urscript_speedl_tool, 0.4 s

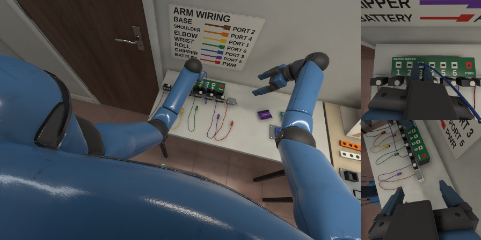R 373 619 493, -49 84 24, 44 0 90, 94. L 84 708 616, 13 85 50, 91 10 -40, 12. Camera 817, 0 90 44, 100 0 0

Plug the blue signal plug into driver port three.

speedl(in_tool([0.000, 0.000, 0.000, 0.00, 0.00, 0.00]), a=5) # right
rq_move(0) # right
speedl(in_tool([-0.013, 0.002, 0.021, 0.00, -0.06, -0.37]), a=5) # left
rq_move(255) # left
